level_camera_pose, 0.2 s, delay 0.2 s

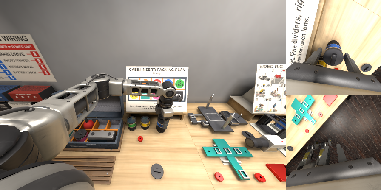R 450 236 -23, 0 100 0, 85 0 -52, 22. L 111 429 363, 0 100 0, 16 0 -99, 71. Base. Head 31 34. Camera 508, 0 57 82, 100 0 0
R613559244500600500585500448022 L528607341500600500516500401071 B500500500 E500500

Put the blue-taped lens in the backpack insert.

L528607341500600500516500401045 E499500
